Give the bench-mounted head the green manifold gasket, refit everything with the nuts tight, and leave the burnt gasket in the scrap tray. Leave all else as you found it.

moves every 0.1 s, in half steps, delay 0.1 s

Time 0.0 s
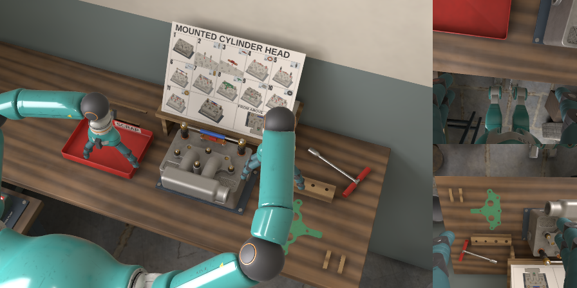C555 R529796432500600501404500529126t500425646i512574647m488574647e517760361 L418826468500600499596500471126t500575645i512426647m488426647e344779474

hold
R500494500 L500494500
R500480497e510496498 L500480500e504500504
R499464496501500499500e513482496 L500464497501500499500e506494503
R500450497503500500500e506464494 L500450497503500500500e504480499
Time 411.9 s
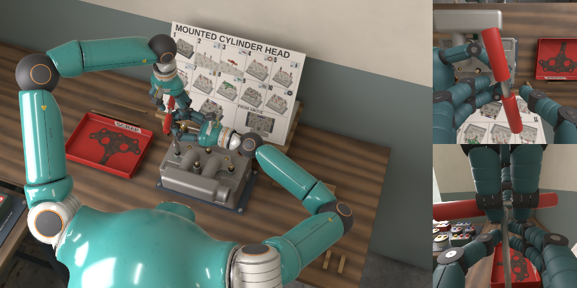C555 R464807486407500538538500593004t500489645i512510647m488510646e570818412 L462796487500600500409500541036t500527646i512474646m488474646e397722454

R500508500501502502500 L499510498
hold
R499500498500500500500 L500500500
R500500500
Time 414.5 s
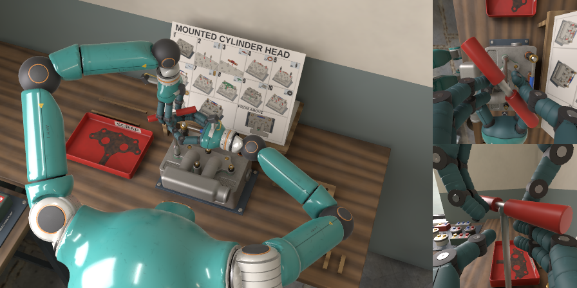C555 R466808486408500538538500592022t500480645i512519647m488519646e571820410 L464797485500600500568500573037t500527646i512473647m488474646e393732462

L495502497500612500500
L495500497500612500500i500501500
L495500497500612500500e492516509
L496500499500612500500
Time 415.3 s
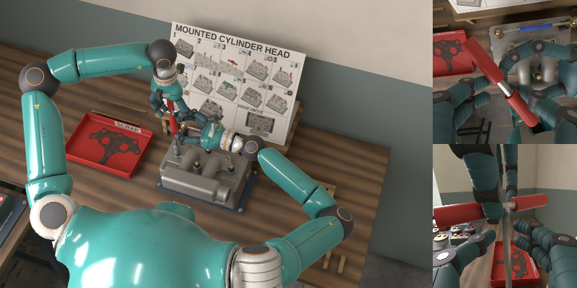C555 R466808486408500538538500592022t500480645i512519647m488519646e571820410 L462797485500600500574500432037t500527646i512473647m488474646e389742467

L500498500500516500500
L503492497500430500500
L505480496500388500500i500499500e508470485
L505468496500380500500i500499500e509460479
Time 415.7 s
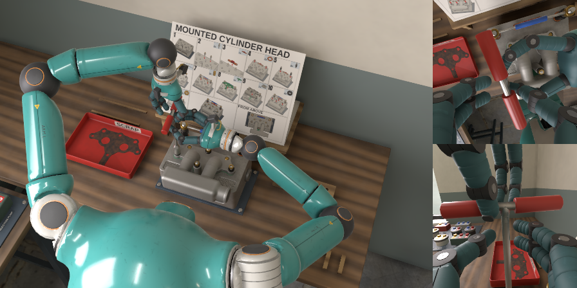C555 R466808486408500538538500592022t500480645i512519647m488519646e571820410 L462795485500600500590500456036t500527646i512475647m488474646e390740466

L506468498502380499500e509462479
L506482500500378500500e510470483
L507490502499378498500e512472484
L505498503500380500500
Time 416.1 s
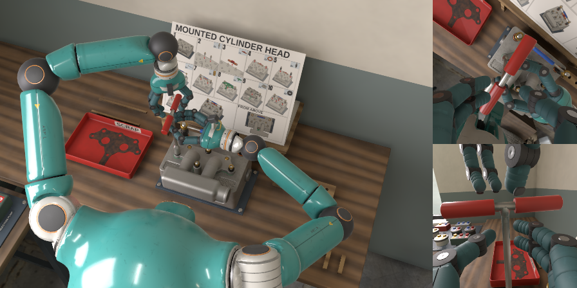C555 R466808486408500538538500592022t500480645i512519647m488519646e570820410 L464790485500600500590500543036t500527646i512474647m488474646e392733462

L505500503500380500500
L505500503500378500500
L502500506500378500500e513472482
L500500506500378500500
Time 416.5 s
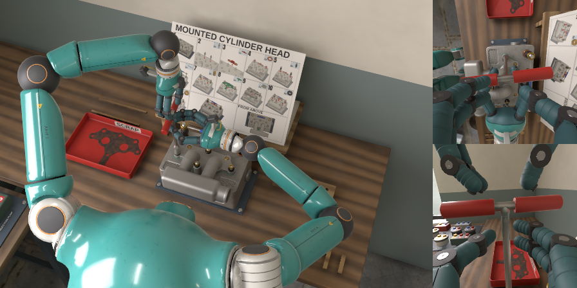C555 R466808486408500538538500592022t500480645i512519647m488519646e571820410 L464790486500600500512500599036t500527646i512474647m488474646e395728459

L500498506502380499500
L500498506500380500500
L497500505500378500500
L497506503500388500500e510474476
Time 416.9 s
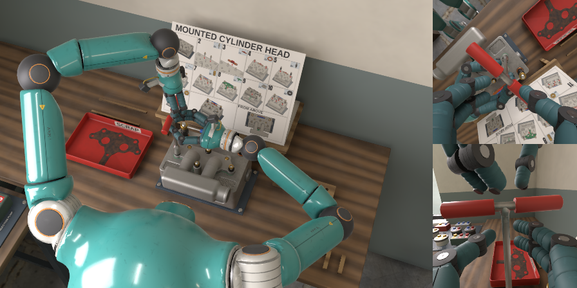C555 R466808486408500538538500592022t500480645i512519647m488519646e571820410 L464790487500600500438500578036t500527646i512474647m488474646e397723455

L498526501500430500500
L500544500500482500500
L500536500500546500500
L501514498500594500500
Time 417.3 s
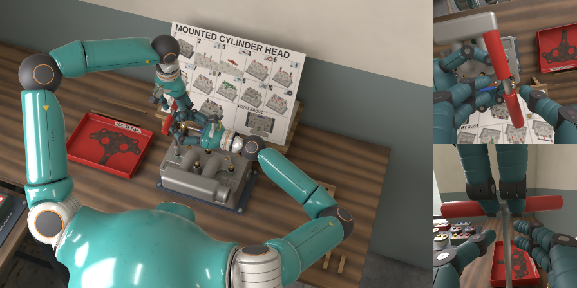C555 R466808486408500538538500592022t500480645i512519647m488519646e571820410 L464797487500600500426500567036t500527646i512474647m488474646e398723456

L503500497500616500500
L503500495500622500500
L500500494500622500500e488522516
L500500494500622500500
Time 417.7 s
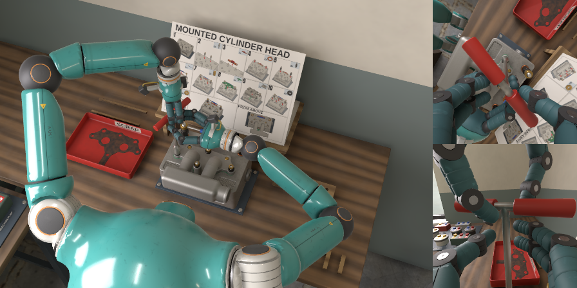C555 R466808486408500538538500592022t500480645i512519647m488519646e571820410 L464797486500600500515500599037t500527646i512474647m488474646e395729460

L498500494500622500500
L496498495500622500500
L495500495500622500500e489520512
L495500497500620500500
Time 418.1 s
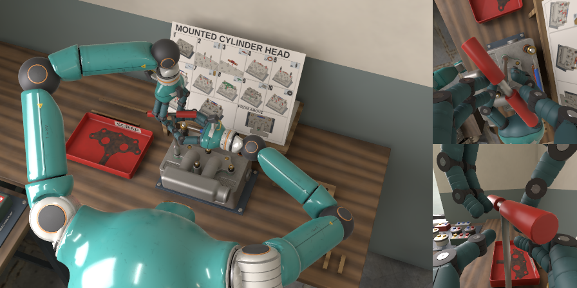C555 R466808486408500538538500592022t500480645i512519647m488519646e571820410 L464797485500600500581500558037t500527646i512473647m488474646e392734463

L495500497500620500500
L494502500500620500500
L494500502500622500500e493520510
L494500502501622502500i500501499
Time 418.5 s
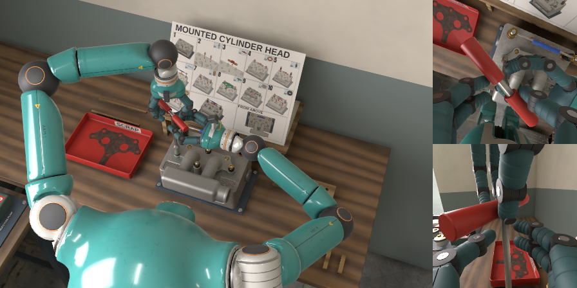C555 R466808486408500538538500592022t500480645i512519647m488519646e571820410 L463797485500600500596500474037t500527646i512473647m488474646e390739466

L494500502501622502500
L497500503500612500500
L499500504500572500500i500502500e497510505
hold
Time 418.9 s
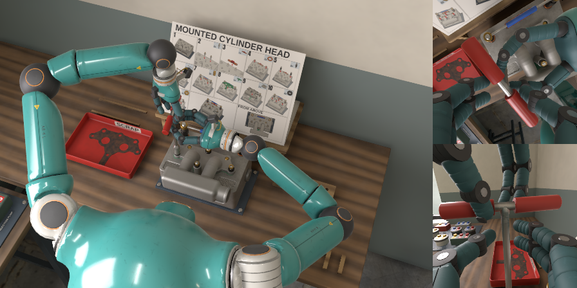C555 R466808486408500538538500592022t500480645i512519647m488519646e571820410 L462797485500600500552500415037t500527646i512474646m488474646e389743468

L500500500500504500500i500501500
Li500501500
L499500498500492500500
L501498498500450500500
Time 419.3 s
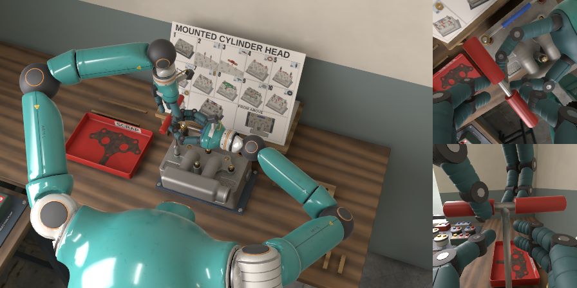C555 R466808486408500538538500592022t500480645i512519647m488519646e571820411 L462797485500600500553500415036t500527646i512474646m488474646e389743468

L503492497500404500500
L505480496500382500500i500499500e508470485
L507468496499380498500e507462479
L508470498499380498500e509462479
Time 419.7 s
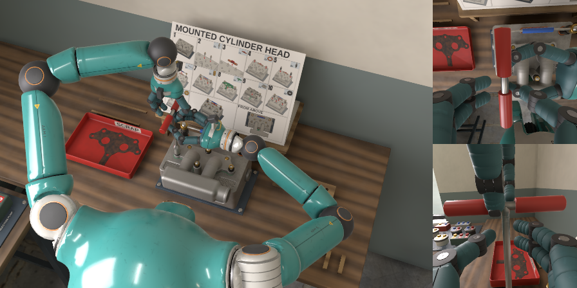C555 R466808486408500538538500592022t500480645i512519647m488519646e571820410 L463793485500600500597500477036t500527646i512474646m488474646e390737465

L506480500500378500500
L505490503500380500500
L505496503500380500500
L503500503500380500500e510476485
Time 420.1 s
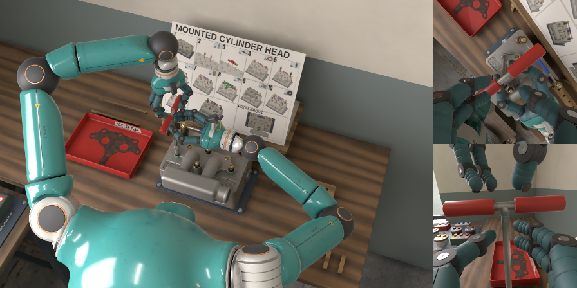C555 R466808486408500538538500592022t500480645i512519647m488519646e571820411 L464790485500600500579500561036t500527646i512474646m488474646e393732462

L504500505500378500500
L504500505500380500500
L502502506500380500500e514474484
L500500506500378500500
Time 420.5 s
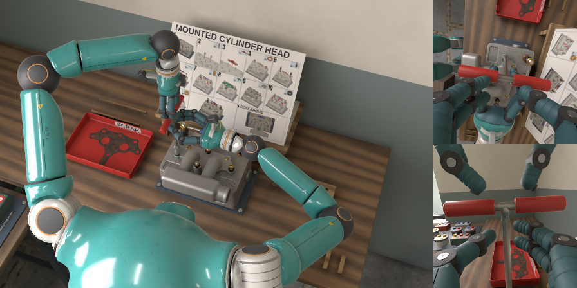C555 R466808486408500538538500592022t500480645i512519647m488519646e571820410 L465790486500600500501500600036t500527646i512474646m488474646e395726458

L497498505500378500500
L497500505500380500500
L497504505500388500500e510476478
L499526502500428500500
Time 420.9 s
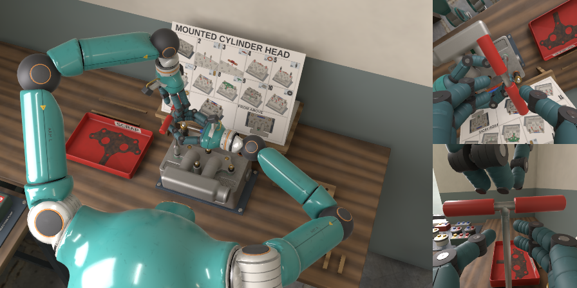C555 R466808486408500538538500592022t500480645i512519647m488519646e570820410 L464790487500600500423500564036t500527646i512474646m488474646e398721454

L500546500500482500500
L500538500500546500500
L501514498500596500500
L503500495500618500500
